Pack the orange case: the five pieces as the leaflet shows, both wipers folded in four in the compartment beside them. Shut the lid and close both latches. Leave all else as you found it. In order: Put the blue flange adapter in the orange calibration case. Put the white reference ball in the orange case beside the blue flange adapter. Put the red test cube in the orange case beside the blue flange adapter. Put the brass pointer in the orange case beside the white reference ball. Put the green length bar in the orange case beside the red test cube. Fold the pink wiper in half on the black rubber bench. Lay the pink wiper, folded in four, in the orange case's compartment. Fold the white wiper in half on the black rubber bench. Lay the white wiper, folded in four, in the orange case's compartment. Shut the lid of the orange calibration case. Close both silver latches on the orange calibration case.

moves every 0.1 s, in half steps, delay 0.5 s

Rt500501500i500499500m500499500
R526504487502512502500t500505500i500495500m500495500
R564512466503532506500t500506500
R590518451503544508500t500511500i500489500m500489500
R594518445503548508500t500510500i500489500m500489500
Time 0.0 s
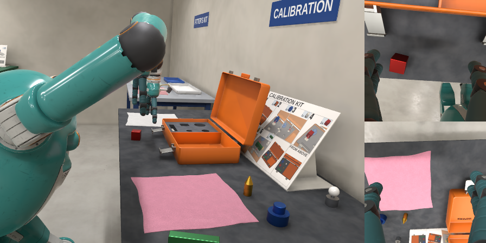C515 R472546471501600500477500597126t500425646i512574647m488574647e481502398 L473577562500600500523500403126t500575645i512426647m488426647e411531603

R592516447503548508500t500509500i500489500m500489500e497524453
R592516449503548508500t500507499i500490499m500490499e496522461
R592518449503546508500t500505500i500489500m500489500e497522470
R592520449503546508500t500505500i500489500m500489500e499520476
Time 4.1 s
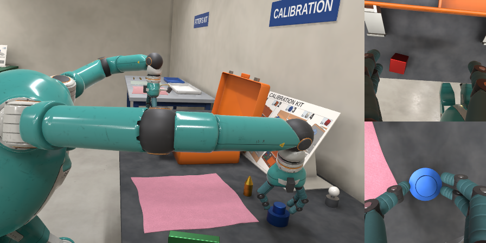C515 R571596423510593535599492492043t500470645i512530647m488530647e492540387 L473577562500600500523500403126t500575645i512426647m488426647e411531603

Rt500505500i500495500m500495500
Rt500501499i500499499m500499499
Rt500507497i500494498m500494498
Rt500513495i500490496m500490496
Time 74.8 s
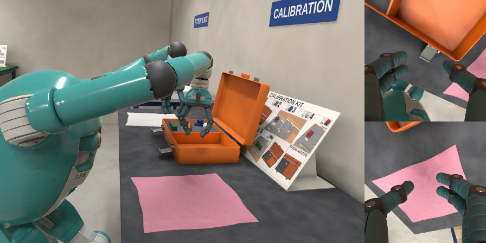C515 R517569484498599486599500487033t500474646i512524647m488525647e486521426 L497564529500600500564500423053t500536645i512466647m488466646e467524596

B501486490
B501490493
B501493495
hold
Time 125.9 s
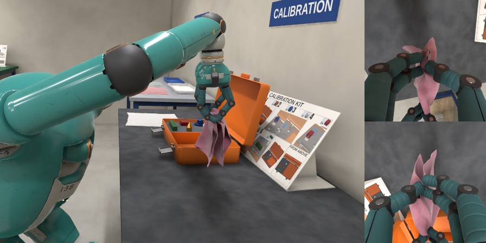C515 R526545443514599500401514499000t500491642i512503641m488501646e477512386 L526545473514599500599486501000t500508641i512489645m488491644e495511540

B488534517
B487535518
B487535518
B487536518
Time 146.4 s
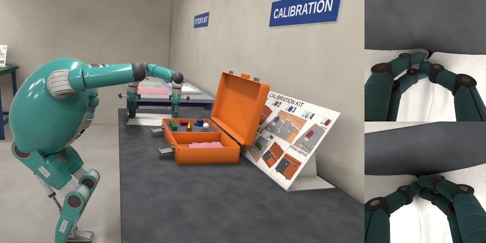C515 R435605672500600502487498599000t500486642i512498640m488497643e450534600 L497605680500600501513501401000t500500639i512492645m488502642e444542733

R500498502 L500498502t500497500
Rt500501500
Ri500499500m500499500 Li500501500
hold
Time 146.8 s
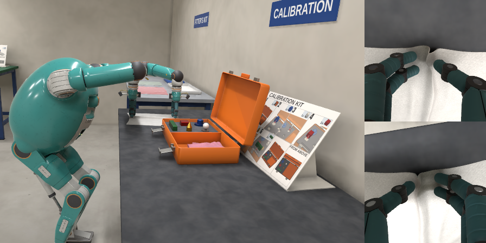C515 R434602673500600500487500599033t500474645i512524646m488524646e449533601 L496602682501600500513500401030t500525645i512476647m488481646e442541734

hold
R500518500 L500518500
R500532500502500500500 L500532500502500500500
R500524500 L500526500
hold
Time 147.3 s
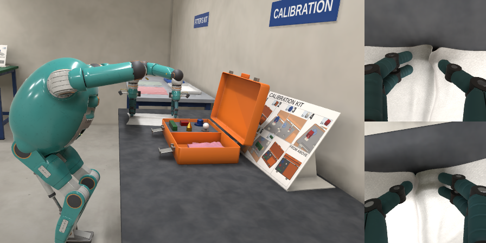C515 R434601674500600500487500599037t500472646i512527646m488527646e448532602 L496601682500600500513500401038t500528645i512473647m488474646e442540735

R500508500
hold
Rt500504500i500496500m500497500 Lt500496500i500504500m500504500
Ri500495500m500496500
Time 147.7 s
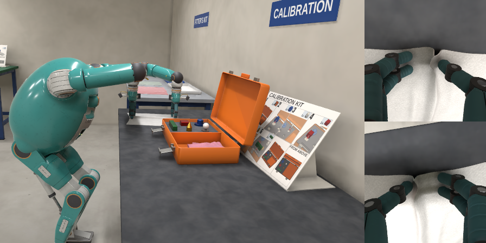C515 R434605674500600501487499599037t500472645i512526646m488527646e449534602 L496605682500600501513501401037t500528645i512473646m488474646e442542735

Rt500505500m500496500 Lm500505500
Rt500499500i500495500m500496500 Lt500495500i500505500m500505500
Ri500494500m500496501 Lm500505500
Rt500499500i500495500m500496500 Lt500499500m500505500
Ri500494500m500495500 Li500505500m500506500
Ri500494500m500494500 Li500505500m500501500
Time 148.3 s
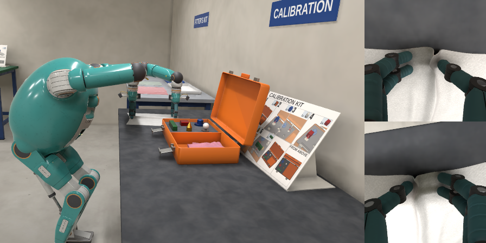C515 R434605674500600501487499599035t500473646i512526647m488524646e449534602 L496605682501600501513501401036t500527645i512473647m488474647e442542735

Ri500494499 Li500505500
Ri500498499m500495500 Lt500499500i500505500
Rm500495500 Li500506500
Rm500495500 Lt500493498i500506498m500506498
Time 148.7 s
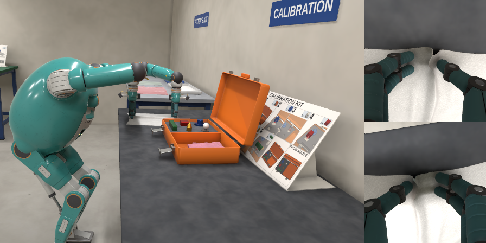C515 R434605674500600501487499599032t500472645i512522647m488520647e449534602 L496605682501600501513501401033t500526646i512477647m488475647e442542735

Rm500495500 Lt500480493i500515494m500516495
Rm500494500 Lt500469486i500524490m500524491
Rt500506499i500495499m500494498 Lt500470485i500526489m500523490
Rt500520493i500486495m500485493 Lt500480490i500519492m500517493
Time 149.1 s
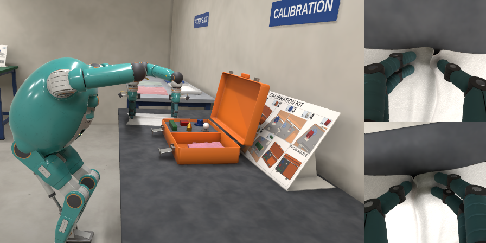C515 R434605674500600501487499599029t500472645i512521647m488515647e449535602 L496605682501600501513501401032t500527646i512479647m488476647e442542735

Rt500532487i500477491m500476488 Li500516494m500513495
Rt500533485i500477490m500477488
Rt500521490i500483493m500483492 Lt500484492i500518493m500514494
Rt500519491i500487495m500482492 Lt500483491i500518492m500515494
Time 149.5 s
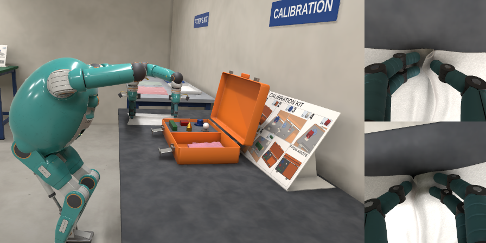C515 R434604674500600501487499599028t500471646i512520647m488513647e449534602 L496605683501600501513501401004t500510640i512489643m488489643e442542735

Rt500519490m500482491 Lt500482490m500515493
Rt500520489i500487494m500481490 Lt500481489i500519491m500516492
Rt500521488i500486493m500480489
R500498500 L500500500i500520491
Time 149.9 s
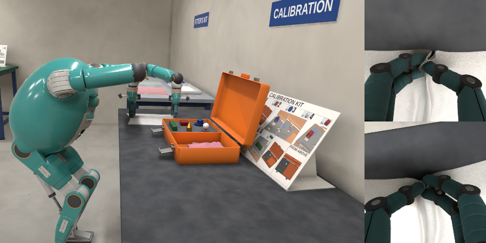C515 R434606674500600501487499599000t500490640i512504641m488500642e449535602 L496606682500600501513501401000t500505639i512493643m488494642e442542735

R500478502i500486493 L500480502i500520490m500516492
R502458504i500486493m500480489e494472501 L499458506
R501446506t500522488e492466503 L497446506t500480488m500516491
R499446506498500500500e491472505 L497446506498500500500i500520490
R499448506i500486492m500480488e491476505 L497448506m500517491
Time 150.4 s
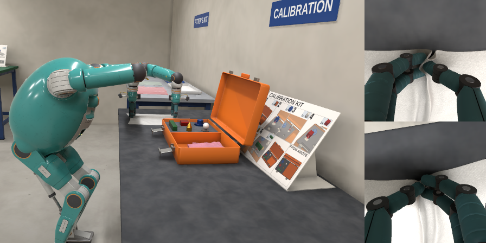C515 R434605674500600501487499599000t500490641i512502642m488499643e449535602 L496605682501600501513501401000t500505640i512494644m488495643e442542735

R501448508t500523487i500485492m500479488e489470505 L501446506
R500470504 L498470504i500521489
R500488500 Lt500479487
Rm500478487
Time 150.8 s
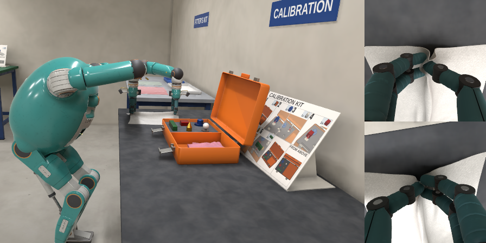C515 R434596675500600501487499599000t500490642i512501642m488499644e448529602 L496597683500600501513501401000t500506641i512494644m488495643e441538736

Rt500524486i500485491
hold
hold
Ri500484491
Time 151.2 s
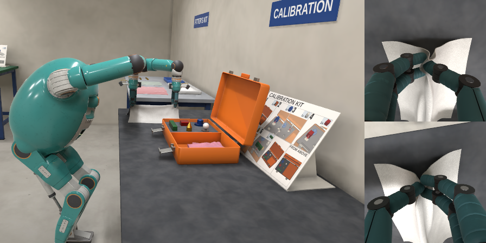C515 R434588676500600500487500599000t500490642i512501643m488499644e446525603 L496588684501600500513500401000t500506641i512494644m488496644e440535736

R499482512 L499480510
R497448530 L497446530
R493424544 L493422544
R493420548 L493418550
R496422542e464464540 L494420542
R497426530502500500500e469466527 L495426528502502502500
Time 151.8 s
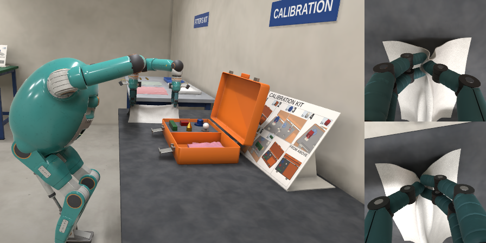C515 R434587676500600500487500599000t500490642i512501643m488499645e446525603 L496588684500600500513500401000t500506641i512494644m488496644e440535736

R500458500504500500500e492478495 L500460500504502502500
R506514460506500501500 L506516460506500501500
R511552433508500501500 L511554433508500501500
R512564425506500503500 L512564425508500503500
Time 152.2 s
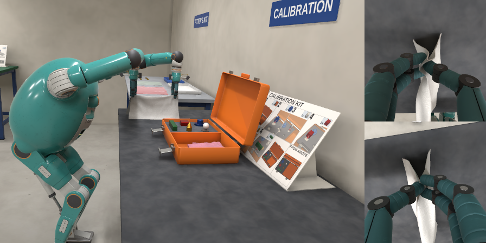C515 R433571685500600500487500599000t500490642i512501643m488499645e439517612 L494571694501600500513500401000t500506641i512494644m488496644e436528740

R510562427506500503500 L512562427506500501500e535518451
R509556431510500501500 L509558429508500501500e534512443
R509554429512500501500 L510556427510500501500
R510552425512500503500e522534404 L510552425512500501500
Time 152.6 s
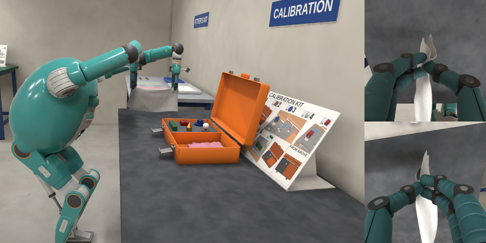C515 R434567682500600503487497599000t500490642i512501643m488499645e443517604 L495567691500600503513503401000t500506641i512494644m488496644e440527734

R509548429514500503500e514532403 L509550429514500501500
R509546435514500501500e508536408 L509548435514500501500
R508546439514500501500e501536412 L506548438514500501500
R508544446512500503500 L506544446514500501500
